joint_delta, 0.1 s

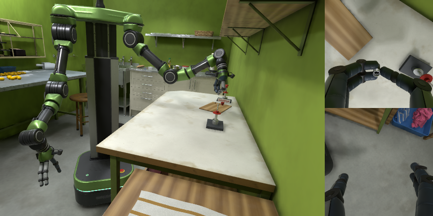R joints 10 24 45 13 -95 -6, 564 -246 585, 29 20 -94, 95 -21 24, 126, tips 0 -75 146, 12 74 147, -12 74 147. L joints 56 47 77 36 -103 129, 483 714 1003, -3 0 -100, 98 -17 -3, 2, tips 0 10 130, 12 -9 131, -12 -8 131. Torso joints 557. Base. Camera 1463 39 1236, -91 28 -30, 28 96 7

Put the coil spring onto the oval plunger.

R500500500500500500500 L437513487476531545498t500498499i500501499m500502499 B500500500
